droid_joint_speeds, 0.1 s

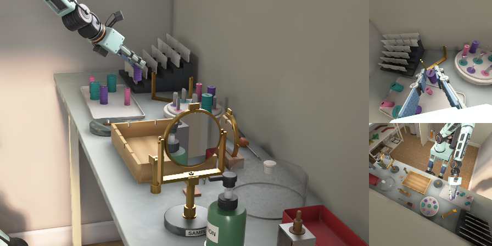R joints -69 32 -37 115 -18 -14 -143, 571 376 161, 71 37 -60, 47 -89 1, 26. Torso joints 300. Base. Camera 190 -1550 678, 26 90 -35, 96 -26 3

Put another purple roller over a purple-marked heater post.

[0.16, 0.09, -0.20, -0.11, 0.08, 0.14, 0.13, 0.88, 0.000, 0.000, 0.000, 0.00]
